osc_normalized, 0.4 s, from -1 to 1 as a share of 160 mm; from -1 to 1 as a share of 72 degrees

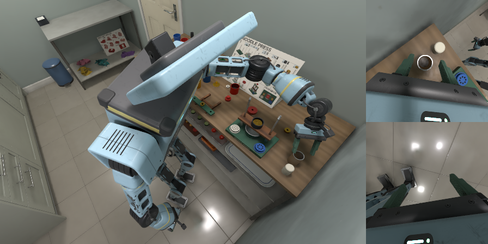R 118 -301 393, 0 0 -100, -2 -100 0, 110. L 636 125 975, 10 -49 -87, -98 -19 0, 64. Base. Camera 324 -392 1716, -29 53 -80, 92 38 -8

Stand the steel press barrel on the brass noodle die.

[0.000, 0.000, 0.000, 0.000, 0.000, 0.000, -1.00, 0.001, 0.000, -0.164, 0.006, -0.002, -0.001, -0.16, 0.000, 0.000, 0.000]
